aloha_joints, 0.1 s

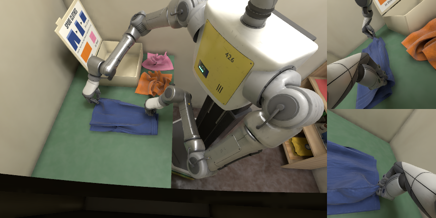R joints 15 59 -39 103 50 -41 8, 578 -375 821, 0 0 -100, 87 50 0, 0, tips 17 40 135, 25 54 136, 7 53 136, -11 51 132. L joints 28 6 -95 110 -10 -90 75, 301 -164 822, 0 1 -100, -86 50 0, 0, tips 17 -43 135, 26 -54 136, 6 -53 136, -11 -52 131. Torso joints 822. Base. Camera 480 268 1654, -25 -43 -87, -89 45 3
[0.488, 0.105, -1.652, 1.919, -0.175, -1.570, 1.311, 0.00, 0.017, -0.043, 0.135, 0.026, -0.054, 0.136, 0.006, -0.053, 0.136, -0.011, -0.052, 0.131, 0.256, 1.021, -0.675, 1.791, 0.866, -0.715, 0.146, 0.00, 0.017, 0.040, 0.135, 0.025, 0.054, 0.136, 0.007, 0.053, 0.136, -0.011, 0.051, 0.132, 0.822, 0.000, 0.000, 0.000]

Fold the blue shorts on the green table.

[0.486, 0.104, -1.653, 1.926, -0.175, -1.580, 1.309, 0.00, 0.022, -0.078, 0.118, 0.020, -0.034, 0.126, 0.006, -0.042, 0.130, -0.011, -0.052, 0.131, 0.256, 1.030, -0.672, 1.796, 0.874, -0.715, 0.145, 0.00, 0.022, 0.076, 0.118, 0.020, 0.033, 0.126, 0.006, 0.043, 0.130, -0.011, 0.051, 0.132, 0.822, 0.000, 0.000, 0.000]
